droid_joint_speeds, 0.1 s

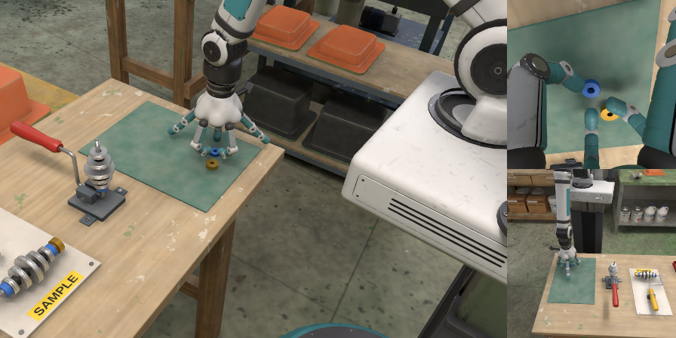R joints 0 49 111 0 20 -123, 527 2 19, 0 0 -100, -53 85 0, 35, tips 0 -26 132, 111 -36 131, 15 21 132, -15 21 132, -105 -34 136. Torso joints 815. Base. Camera 27 708 709, 37 -66 -65, -81 -57 12

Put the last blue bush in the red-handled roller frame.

[0.00, 0.12, -0.06, 0.00, -0.06, -0.01, 0.78, 0.000, 0.000, 0.000, 0.000, 0.000, 0.000, 0.000, 0.000, 0.000, 0.000, 0.000, 0.000, 0.000, 0.000, 0.000, 0.000, 0.000, 0.000, 0.00]
